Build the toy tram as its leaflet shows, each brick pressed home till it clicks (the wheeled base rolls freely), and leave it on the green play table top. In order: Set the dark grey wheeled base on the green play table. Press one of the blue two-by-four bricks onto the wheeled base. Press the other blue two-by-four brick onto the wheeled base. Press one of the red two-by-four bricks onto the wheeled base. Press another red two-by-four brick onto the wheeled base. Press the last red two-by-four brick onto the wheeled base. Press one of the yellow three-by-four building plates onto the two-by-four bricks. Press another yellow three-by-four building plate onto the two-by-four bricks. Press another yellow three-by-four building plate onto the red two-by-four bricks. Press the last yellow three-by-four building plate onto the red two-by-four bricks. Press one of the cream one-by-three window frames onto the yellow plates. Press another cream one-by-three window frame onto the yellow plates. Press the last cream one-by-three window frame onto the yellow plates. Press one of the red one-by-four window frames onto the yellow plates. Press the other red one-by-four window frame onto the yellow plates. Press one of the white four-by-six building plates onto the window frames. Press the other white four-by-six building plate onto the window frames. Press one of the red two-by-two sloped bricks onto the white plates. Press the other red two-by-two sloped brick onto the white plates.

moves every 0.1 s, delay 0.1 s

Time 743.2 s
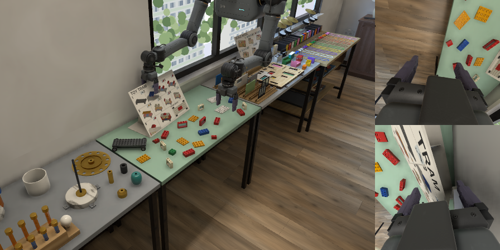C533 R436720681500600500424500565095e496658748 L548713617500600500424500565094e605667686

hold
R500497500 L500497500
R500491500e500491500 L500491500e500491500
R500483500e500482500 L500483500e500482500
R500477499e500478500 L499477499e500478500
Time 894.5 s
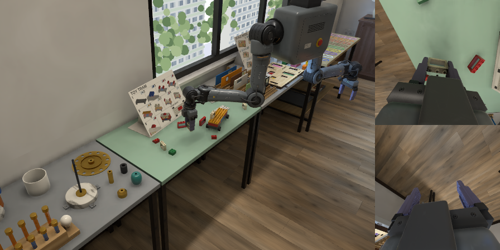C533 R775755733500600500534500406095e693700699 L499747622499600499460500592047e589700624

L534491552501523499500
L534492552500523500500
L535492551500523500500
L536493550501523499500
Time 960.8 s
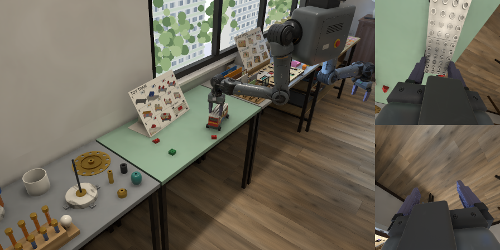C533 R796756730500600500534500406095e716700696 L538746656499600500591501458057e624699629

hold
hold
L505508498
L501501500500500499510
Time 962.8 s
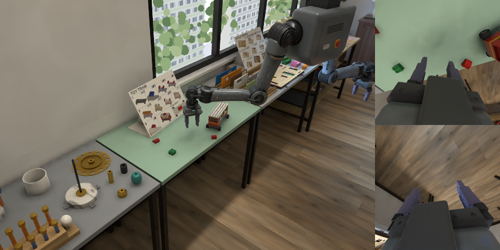C533 R797755730500600500534500406095e716700696 L499750623501600500594499535052e591699628

L459514466500478501500
L463513469500481501500
L472510477499487500500
L482507485499493500500
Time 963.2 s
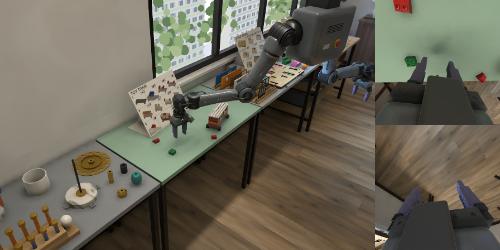C533 R797755730500600500534500406095e716700696 L482756609500600501577499563052e573692623

L491504493500497501500
L498501498500499501500
hold
hold
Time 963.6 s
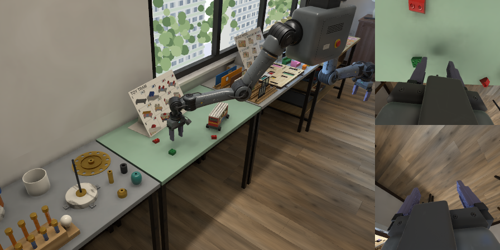C533 R797755730500600500534500406095e716700696 L479757606500600500575500567052e567689621

B501501500
B507505500
B519514500
B531523500
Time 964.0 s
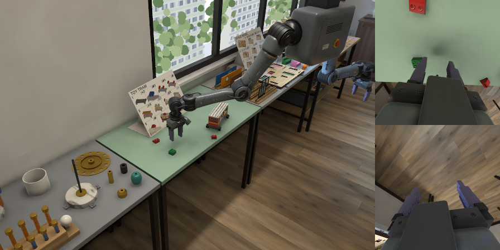C533 R796755730500600500534500406095e714700697 L477757606500600500575500567052e566689621

B539529501
B542531501
B540529500
B534524500
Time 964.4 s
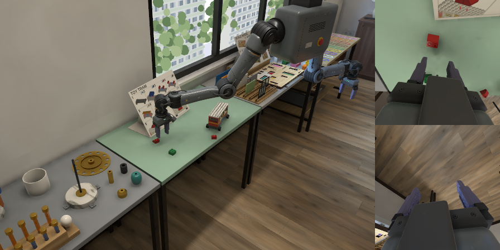C533 R774756738500600500534500406095e696700703 L456757613500600500575500567052e547689627

B523517500
B510507500
hold
hold
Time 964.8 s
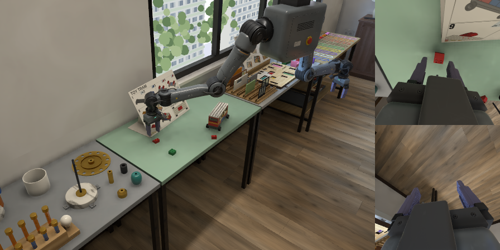C533 R764756741500600500534500406095e683700707 L445756617500600500575500567052e534689632

hold
hold
hold
L501501500
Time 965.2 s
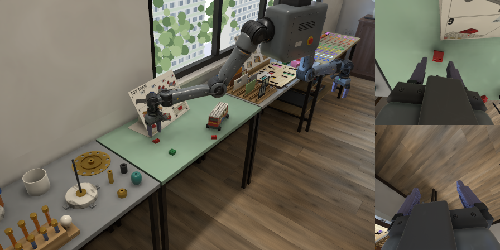C533 R765755741500600500534500406095e684700707 L446757616500600500575500567052e535689632

hold
hold
hold
L501509500
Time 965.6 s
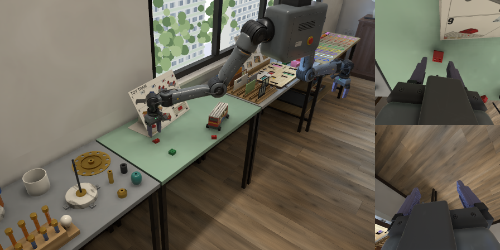C533 R765755741500600500534500406095e684700707 L447757616500600500575500567052e535689632

L503518500
L503523500500499500500
L501524499500499500478
L500518499
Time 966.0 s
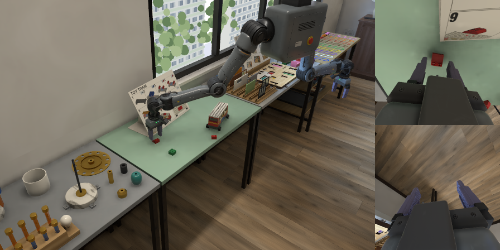C533 R765755741500600500534500406095e684700707 L448765616500600500574500567052e534689632

L500511500
L500506500
L500502500
L500500500
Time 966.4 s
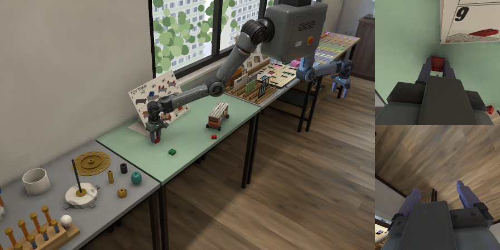C533 R765755741500600500534500406095e684700707 L447770616500600500574500567031e532687631

L500500500500500500490
L501500500500500500490
L500500500500500500490
hold
L500500500
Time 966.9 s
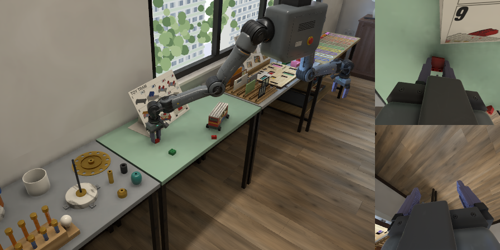C533 R765755741500600500534500406095e684700707 L447770616500600500574500567031e533687631

hold
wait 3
L502489501500499500500
L505478504500495500500
L517474512500483500500
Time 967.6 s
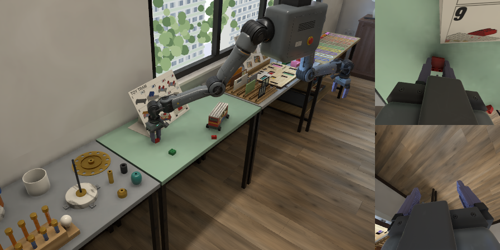C533 R765755741500600500534500406095e684700707 L448768616500600500574500568031e534688632

L529473521500471499500
L536477524500464499500
L534481523500460499500
L531484522500458499500
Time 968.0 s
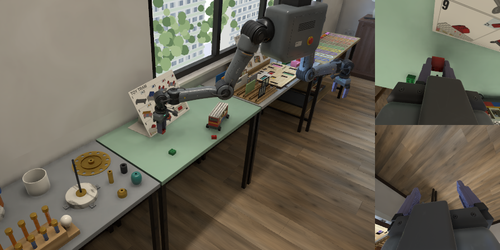C533 R765755741500600500534500406095e684700707 L458756624499600500543500590031e548695636

L530485521500458499500
L530486521500459499500
L530486520500459500500
L529485520500458500500
